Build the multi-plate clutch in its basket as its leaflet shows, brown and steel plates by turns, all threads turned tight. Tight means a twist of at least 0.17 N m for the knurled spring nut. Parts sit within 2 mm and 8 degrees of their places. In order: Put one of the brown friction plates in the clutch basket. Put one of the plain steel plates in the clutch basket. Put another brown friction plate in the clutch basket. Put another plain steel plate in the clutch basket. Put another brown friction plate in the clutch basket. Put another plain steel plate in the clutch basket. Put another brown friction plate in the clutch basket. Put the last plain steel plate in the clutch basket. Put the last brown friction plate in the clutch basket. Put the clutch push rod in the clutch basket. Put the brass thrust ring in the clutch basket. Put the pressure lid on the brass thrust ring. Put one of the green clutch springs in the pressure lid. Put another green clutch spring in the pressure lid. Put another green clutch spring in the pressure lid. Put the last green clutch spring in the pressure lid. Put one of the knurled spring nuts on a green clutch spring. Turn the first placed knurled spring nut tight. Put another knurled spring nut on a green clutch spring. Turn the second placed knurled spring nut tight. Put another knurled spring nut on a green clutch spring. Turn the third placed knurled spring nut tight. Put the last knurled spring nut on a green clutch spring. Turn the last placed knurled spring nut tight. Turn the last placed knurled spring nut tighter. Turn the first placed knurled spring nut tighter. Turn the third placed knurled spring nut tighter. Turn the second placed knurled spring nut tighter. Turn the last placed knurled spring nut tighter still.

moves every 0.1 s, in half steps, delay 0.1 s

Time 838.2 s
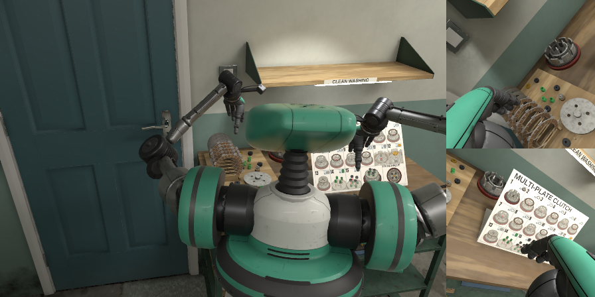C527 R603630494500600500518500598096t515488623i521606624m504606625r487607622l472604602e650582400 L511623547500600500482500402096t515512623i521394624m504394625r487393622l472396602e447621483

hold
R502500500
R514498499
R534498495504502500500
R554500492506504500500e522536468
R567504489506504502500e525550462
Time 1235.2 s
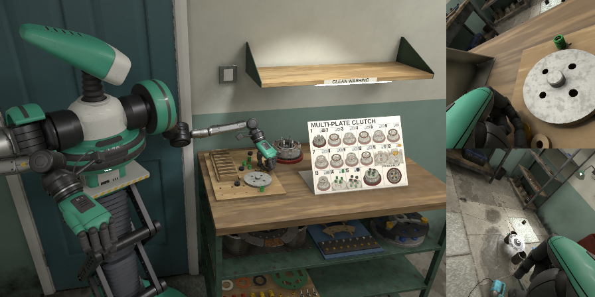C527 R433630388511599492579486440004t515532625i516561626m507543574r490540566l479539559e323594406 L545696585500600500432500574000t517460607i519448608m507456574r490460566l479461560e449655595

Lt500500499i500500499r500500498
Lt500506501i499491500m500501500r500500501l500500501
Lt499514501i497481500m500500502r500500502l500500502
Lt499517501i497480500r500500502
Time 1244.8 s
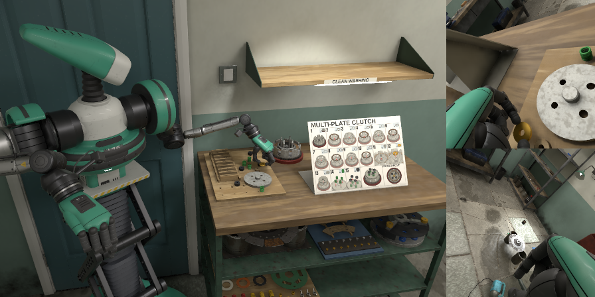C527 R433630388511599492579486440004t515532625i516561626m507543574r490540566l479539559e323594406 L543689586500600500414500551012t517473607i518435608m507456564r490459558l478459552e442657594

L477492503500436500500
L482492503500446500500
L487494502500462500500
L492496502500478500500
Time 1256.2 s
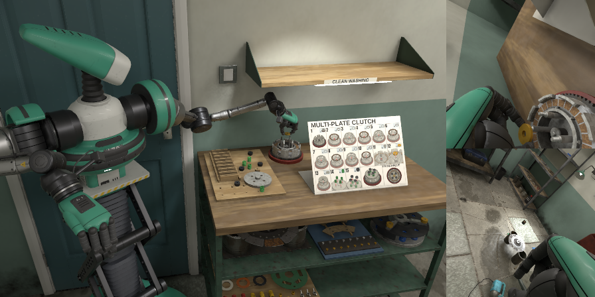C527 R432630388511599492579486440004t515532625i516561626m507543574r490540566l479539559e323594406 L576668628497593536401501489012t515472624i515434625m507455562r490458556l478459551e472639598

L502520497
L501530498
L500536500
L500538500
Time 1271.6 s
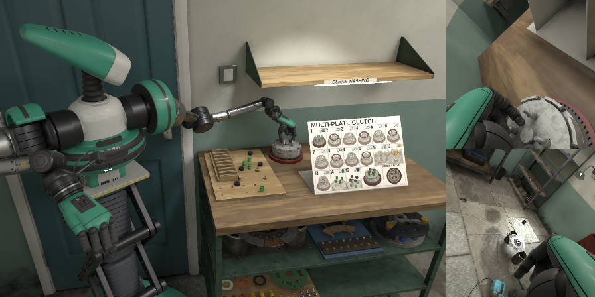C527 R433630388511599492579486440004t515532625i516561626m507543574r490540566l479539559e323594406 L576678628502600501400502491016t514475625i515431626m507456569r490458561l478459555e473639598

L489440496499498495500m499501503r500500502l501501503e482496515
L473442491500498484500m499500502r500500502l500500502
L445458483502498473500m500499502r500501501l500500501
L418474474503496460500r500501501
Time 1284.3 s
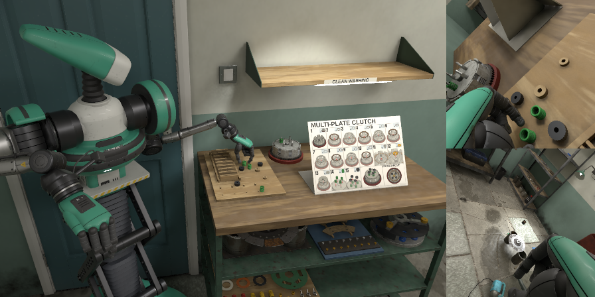C527 R433630388511599492579486440004t515532625i516561626m507543574r490540566l479539559e323595406 L523691599500600499400500498015t515475624i515432625m506457574r490460566l478461559e418660587

Lt500494500i500504500
hold
Lt500494500i500504500
Lt500495500i500504500
Lt500495500i500504500
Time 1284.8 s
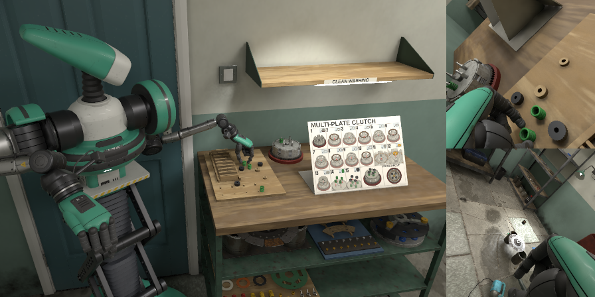C527 R433630388511599492579486440004t515532625i516561626m507543574r490540566l479539559e323595406 L523691599500600500400500498008t515469625i515435625m506457574r490460566l478461559e418660587

Lt500495500i500505500
Lt500498499i500503499
Lt501493498i501507498m500500499r500500498l501499499
Lt502489496i502511496m500500497r500500497l501500497
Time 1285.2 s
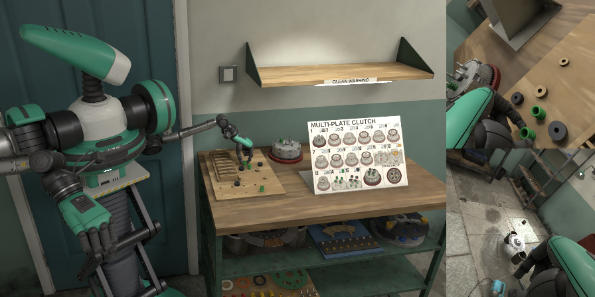C527 R433630388511599492579486440004t515532625i516561626m507543574r490540566l479539559e323595406 L523691599500600500400500498004t514467625i515438626m506457574r490460566l478461559e418660587

Lt502488496r500500497l501500497
Lt502487496i502512496m500500497r500500497l501500497
Lm500500497r500500497
Lm500500497r500500497l500500498
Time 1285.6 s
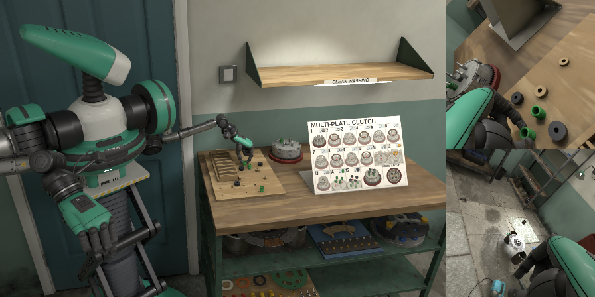C527 R433630388511599492579486440004t515532625i516561626m507543574r490540566l479539559e323595406 L523691599500600500400500498003t515465624i516439625m506457571r490460562l479461556e418660587

Lm500500497r500500497l500500498
hold
L500496500m500500497r500499497l500499498
L500488500
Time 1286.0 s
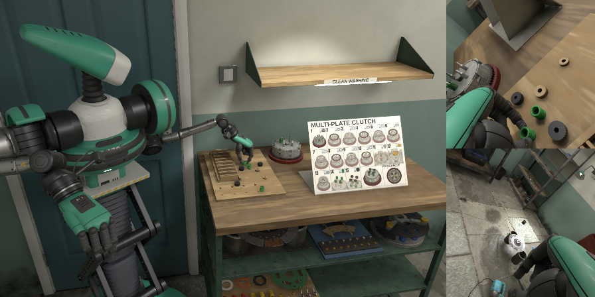C527 R433630388511599492579486440004t515532625i516561626m507543574r490540566l479539559e323595406 L523691599500600500400500498003t515465624i516439625m506456567r490460559l479461553e418660587

L502472501m500500497
L505454503501498498500m500499498r499499499l500499499
L517444510499496495500
L534440521497492486500
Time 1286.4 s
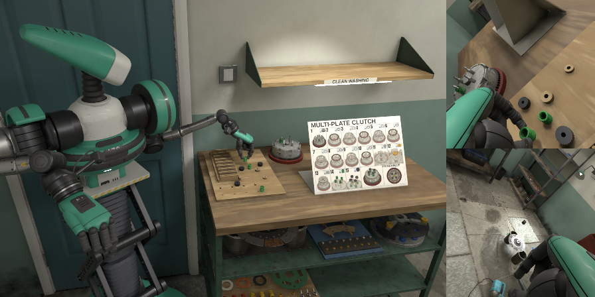C527 R433630388511599492579486440004t515532625i516561626m507543574r490540566l479539559e323595406 L523684600501600500400501498003t515465624i516439625m506456564r490459557l478459552e419659588

L556442536496486479500m500499499r500499499l500499499
L573448546493482473500
L583454552493480468500
L585456553493478465500
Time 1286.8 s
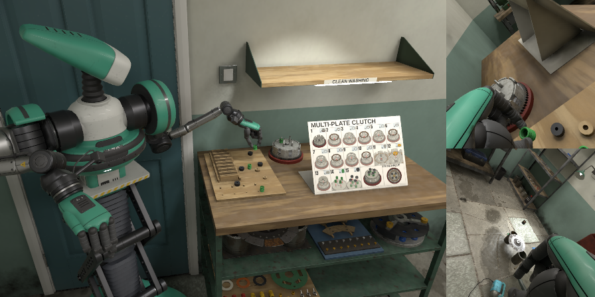C527 R433630388511599492579486440004t515532625i516561626m507543574r490540566l479539559e323595406 L536672608517598496402517487004t515465624i516439625m506455563r490458556l478458551e427659591

L586456554495478466500
L586456554493478468500
L586464554495480481500
L589478554498482499500
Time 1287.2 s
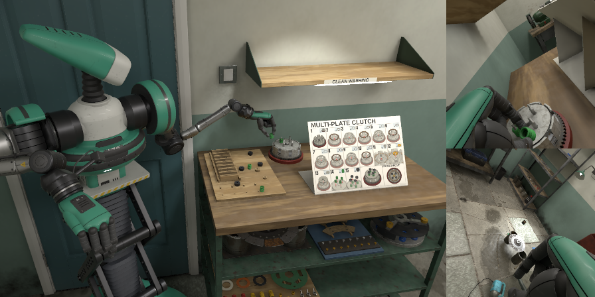C527 R433630388511599492579486440004t515532625i516561626m507543574r490540566l479539559e323595406 L555663619539592495411536471004t515465624i516439625m506455563r490458556l478458551e440661590

L592492553501486522500
L591506550501488540500
L583516545502492550500
L566524537503494546500
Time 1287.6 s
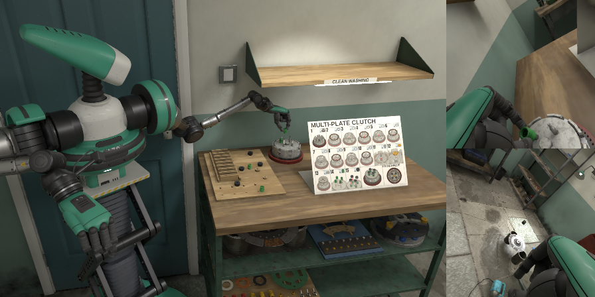C527 R433630388511599492579486440004t515532625i516561626m507543574r490540566l479539559e323595406 L573662630521598497409519463004t515465624i516439625m506455563r490458556l478458551e462650596

L545524527504494533500
L521520515503496518500
L506514506
L499508502
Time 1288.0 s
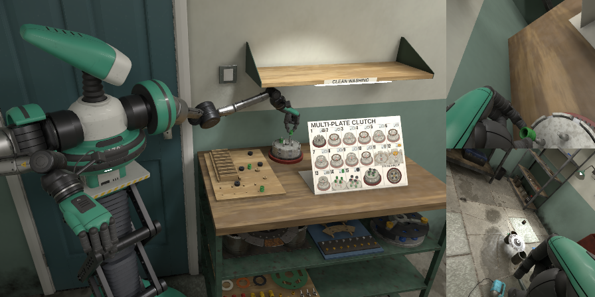C527 R433630388511599492579486440004t515532625i516561626m507543574r490540566l479539559e323595406 L581667634501600499408500460004t515465624i516439625m506455563r490458556l478458551e480633597

L499504502
hold
hold
L498502499503500499500
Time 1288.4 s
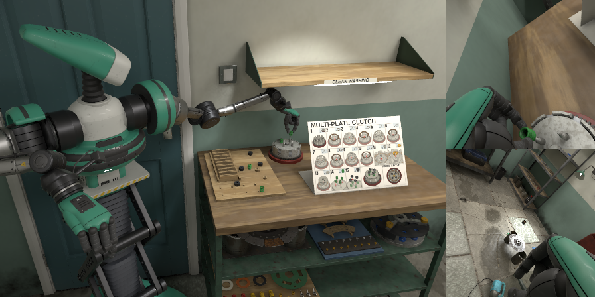C527 R433630388511599492579486440004t515532625i516561626m507543574r490540566l479539559e323595406 L581667635501600499408501460004t515465624i516439625m506455563r490458556l478458551e480633597

L495502497
L496500500503500499500
hold
L500500500
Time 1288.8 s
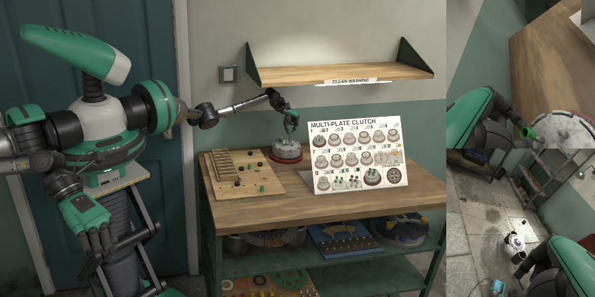C527 R433630388511599492579486440004t515532625i516561626m507543574r490540566l479539559e323595406 L580668634501600501408502460004t515465624i516439625m506455563r490458556l478458551e479634597

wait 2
L498496499496500502500
L499494497494500506500
L499494497494500506500
L499494497494500506500
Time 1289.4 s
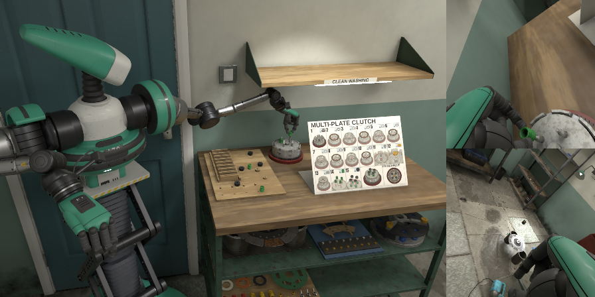C527 R433630388511599492579486440004t515532625i516561626m507543574r490540566l479539559e323595406 L580667634500600499408499460004t515465624i516439625m506455563r490458556l478458551e480633597

hold
hold
hold
L500502500502500497500
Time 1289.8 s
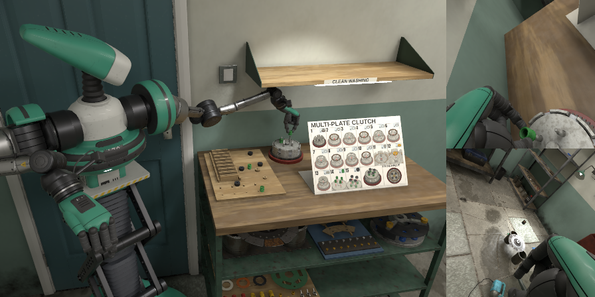C527 R433630388511599492579486440004t515532625i516561626m507543574r490540566l479539559e323595406 L580667634497600496408496460004t515465624i516439625m506455563r490458556l478458551e481631596

L499502502505500496500
L501504503506498494500
L501502503506498494500
hold
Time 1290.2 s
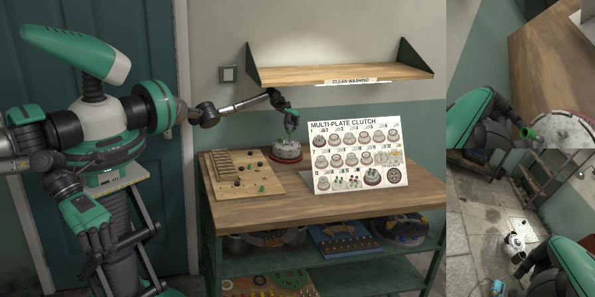C527 R433630388511599492579486440004t515532625i516561626m507543574r490540566l479539559e323595406 L580667634500600499409500460004t515465624i516439625m506455563r490458556l478458551e480633597

L500500500
L500500500
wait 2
L500502500501502498500
L499504502
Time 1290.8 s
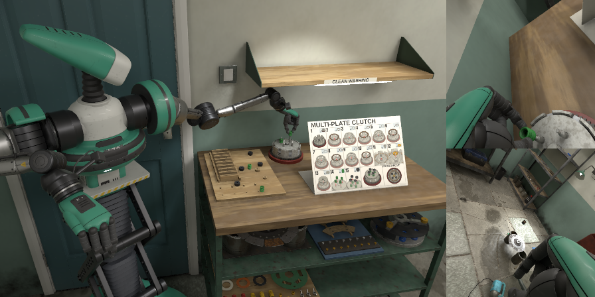C527 R433630388511599492579486440004t515532625i516561626m507543574r490540566l479539559e323595406 L580668634501600500409501460004t515465624i516439625m506455563r490458556l478458551e479634597

L499508502
L500512500
L500518500
L500524500
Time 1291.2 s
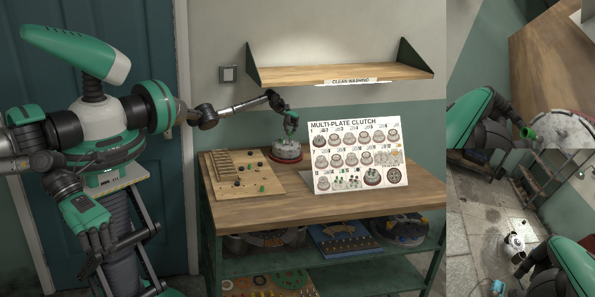C527 R433630388511599492579486440004t515532625i516561626m507543574r490540566l479539559e323595406 L580670634502600501408502460004t515465624i516439625m506455563r490458556l478458551e478635597

L500528500
L500528500
L500524500
L500516500e499498502
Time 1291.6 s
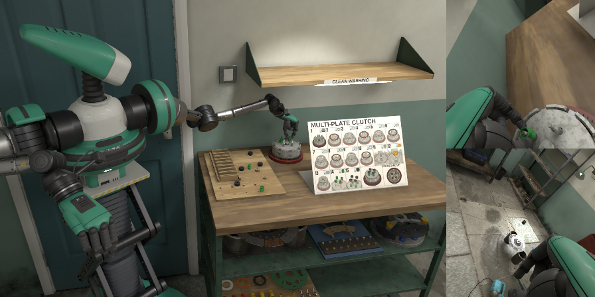C527 R433630388511599492579486440004t515532625i516561626m507543574r490540566l479539559e323595406 L580676634502600501408502460004t515465624i516439625m506455563r490458556l478458551e478636596

L500508500
hold
hold
hold
Lt502491497i501508497r500499500
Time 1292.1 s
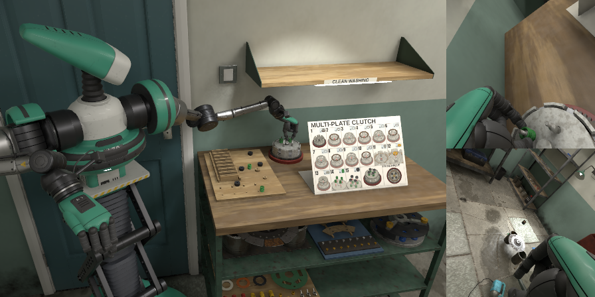C527 R433630388511599492579486440004t515532625i516561626m507543574r490540566l479539559e323594406 L580677634502600501408502460004t515465624i516439625m506455563r490458556l478458551e478636596

Lt500497499i500503499r500499500
Lt500501500i500499500r500501500
Lt500501500i500499500r500501500
Lt500502500i500498500
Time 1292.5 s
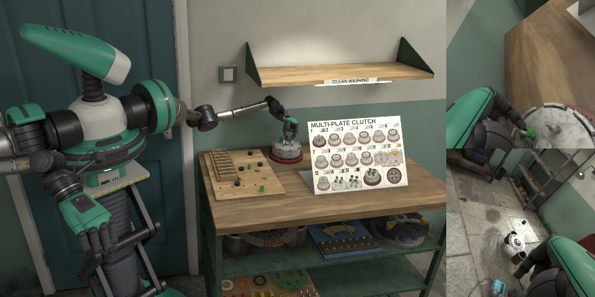C527 R433630388511599492579486440004t515532625i516561626m507543574r490540566l479539559e323594406 L580677634502600501408502460005t515466624i515438625m506455563r490457556l478458551e478636596

Lt500502500i500498500
Lt500504500i500496500
Lt500505500i500498500m500500502r500501502l500501501
Lm500502507r500501506l501502505
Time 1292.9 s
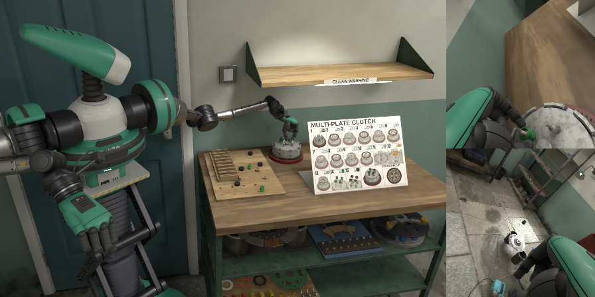C527 R433630388511599492579486440004t515532625i516561626m507543574r490540566l479539559e323594406 L580677634502600501408502460010t515469624i516435625m506455563r490458556l478458551e478636596

Lm500502507r500501505l500502504
Lm500500504l500500504
Lm500499504r500500502l500501504
Lm500500502r500500502l501501504
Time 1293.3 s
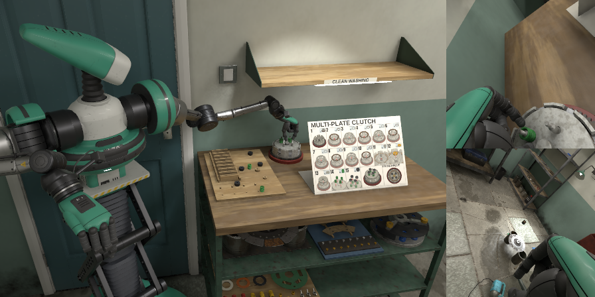C527 R433630388511599492579486440004t515532625i516561626m507543574r490540566l479539559e323594406 L580677634502600501408502460013t515473624i516433625m506457569r490459561l478460555e478636596

Lm500500502r500500502
Lm500500502r500500502
Lt500502500i499498500r500500502
L500490500m500500502r500500502l500500501
L498478499
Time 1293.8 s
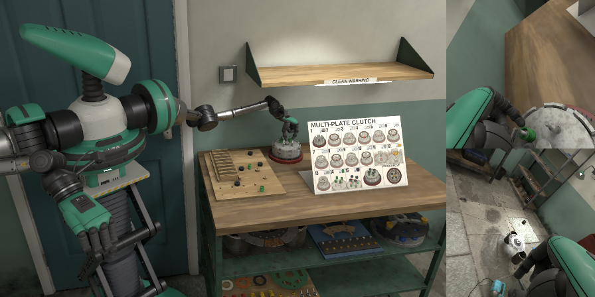C527 R433630388511599492579486440004t515532625i516561626m507543574r490540566l479539559e323594406 L580677634502600501408502460014t515473624i515433625m506456573r490459565l479461559e478636596

L497460498501502498500
L491448492501502494500
L471450478502504480500
L446460461503506467500
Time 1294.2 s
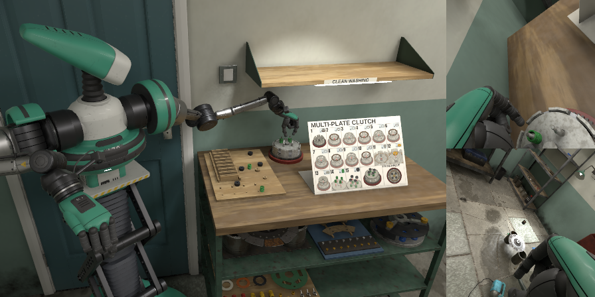C527 R433630388511599492579486440004t515532625i516561626m507543574r490540566l479539559e323594406 L580670634504600501408504461016t515475624i515431625m506456574r490459566l478461560e476636597

L424476448505510461500
L414490437505514464500e372586479
L413508431504520481500
L416524431503524502500
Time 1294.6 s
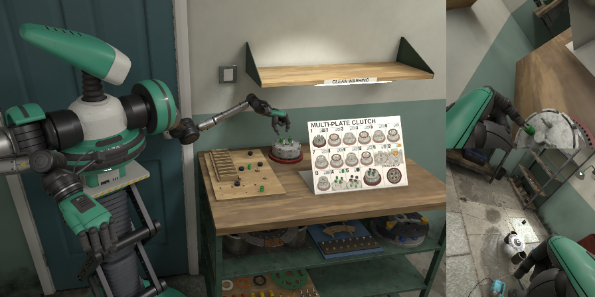C527 R433630388511599492579486440004t515532625i516561626m507543574r490540566l479539559e323594406 L569664625526597504409525466016t515475624i515431625m506456574r490459566l478461560e454653595

L420536431501528517500
L422542432500530523500
L421542434501530526500
L421542434501530526500
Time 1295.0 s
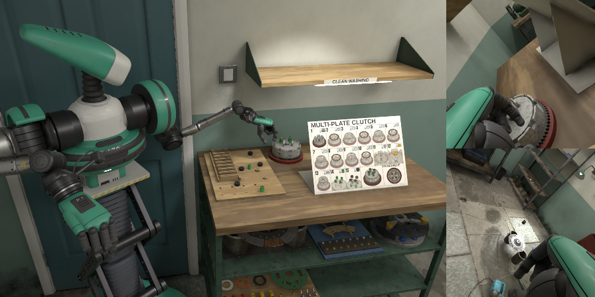C527 R433630388511599492579486440004t515532625i516561626m507543574r490540566l479539559e323595406 L550670609523597502404523485016t515475624i515431625m506456574r490459566l478461560e437658594

L424540433501530526500
L428538438500528523500
L444530453500522519500
L465522469499514513500
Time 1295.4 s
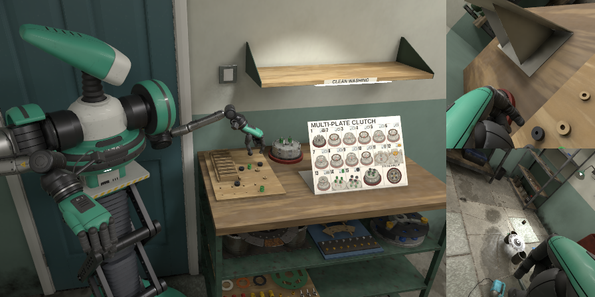C527 R432630388511599492579486440004t515532625i516561626m507543574r490540566l479539559e323595406 L535677598508600501400508503016t515475624i515431625m506456574r490459566l478461560e426657594

L484510484
L494504494
hold
hold
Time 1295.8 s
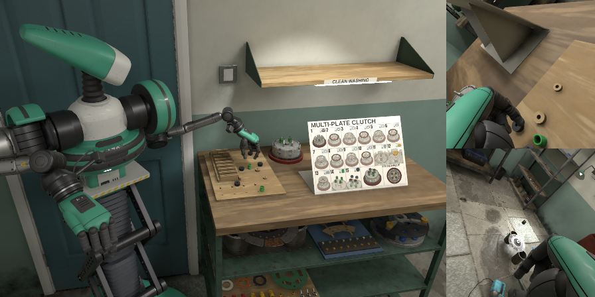C527 R433630388511599492579486440004t515532625i516561626m507543574r490540566l479539559e323595406 L528681592501600500401501512016t515475624i515431625m506456574r490459566l478461560e423656594

L500512500499500502500
L501526498
L500536500
L500538500502500501500
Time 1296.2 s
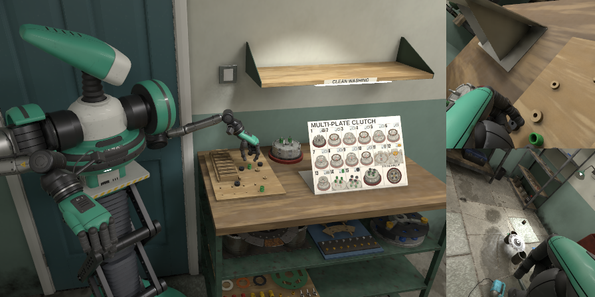C527 R433630388511599492579486440004t515532625i516561626m507543574r490540566l479539559e323595406 L528685592500600499401500512016t515475624i515431625m506456574r490459566l478461560e423656593

L498532499
L500520500
L500510500
hold
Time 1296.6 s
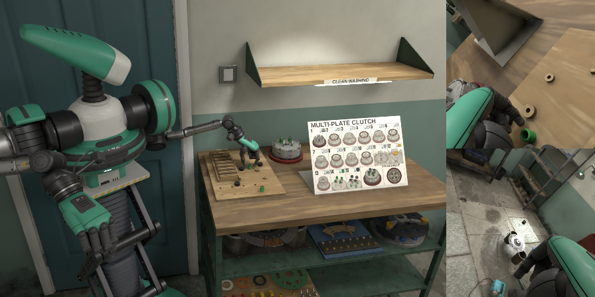C527 R433630388511599492579486440004t515532625i516561626m507543574r490540566l479539559e323595406 L528690592499600500401499512016t515475624i515431625m506456574r490459566l478461560e422658592

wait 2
Lt500494500i500504500
hold
Li500505500
Lt500496500i500505500
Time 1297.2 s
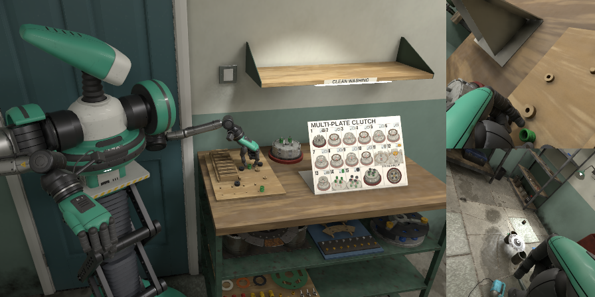C527 R433630388511599492579486440004t515532625i516561626m507543574r490540566l479539559e323595406 L528691592499600500401499512011t515471624i515434625m506456574r490459566l478461560e422658591

Lt500496500i500505500
Lt500496500i500505500
Lt501497499i501503499
Lt501493497i501507497m500500498r500500498l501500498
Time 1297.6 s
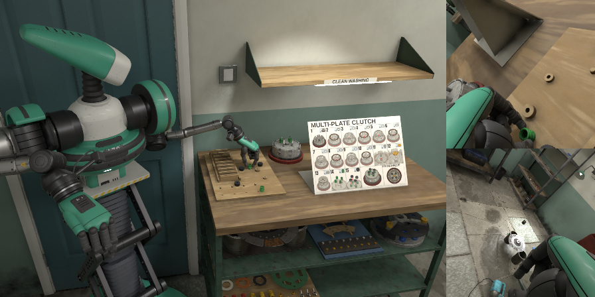C527 R433630388511599492579486440004t515532625i516561626m507543574r490540566l479539559e323595406 L528691592499600500401499512006t515468625i515438626m506456574r490459566l478461560e422658591

Lt501489496i502511496m500500497r500500497l501500497
Lt501489496m500500497
Lm500500497r500500497l501500497
Lm500500497r500500497
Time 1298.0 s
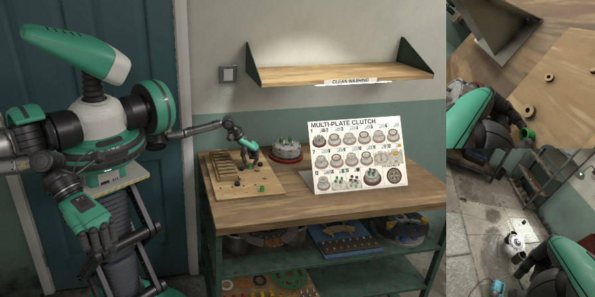C527 R433630388511599492579486440004t515532625i516561626m507543574r490540566l479539559e323595406 L528691592499600500401499512004t515466624i516439625m506456571r490460563l479461557e422658591

Lt500490497m500500497l501500498
Lm500500497r500500497l500500498
hold
L500494500m500500497r500499497l500500498
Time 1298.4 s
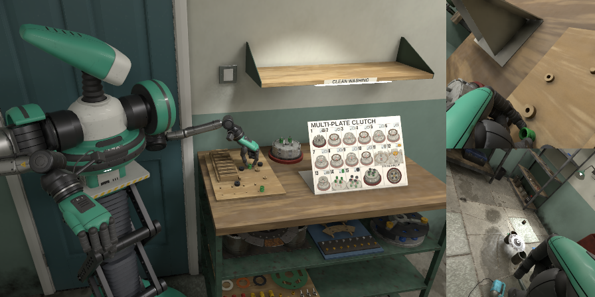C527 R433630388511599492579486440004t515532625i516561626m507543574r490540566l479539559e323595406 L528691592499600500401499512004t515466623i516439625m507456568r490460560l479461555e422658591

L499486502
L501470503499500497500m500500497l500499498
L504450505r499499499
L520436514501496491500
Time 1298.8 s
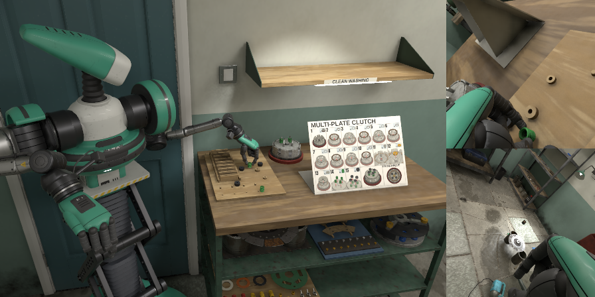C527 R433630388511599492579486440004t515532625i516561626m507543574r490540566l479539559e323595406 L528688592500600500401500512004t515466623i516439625m507456565r491459557l479461552e422657592

L541434529502494480500
L562438544503492472500m500499499r500499499l500499500
L575444557504488465500
L584448562503488467500
